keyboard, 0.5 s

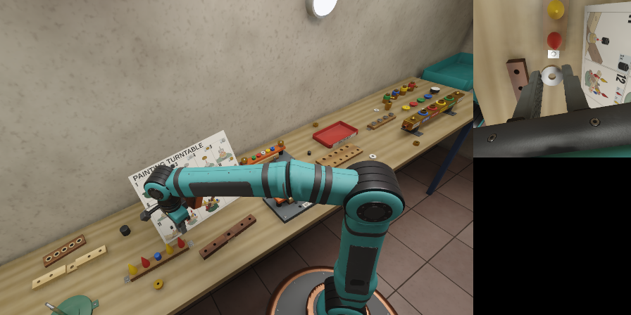R -274 719 510, -1 100 0, -72 0 70, 25. Base. Camera 840, -7 64 77, 99 11 0

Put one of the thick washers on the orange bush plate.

> d135 r12 w65 x25
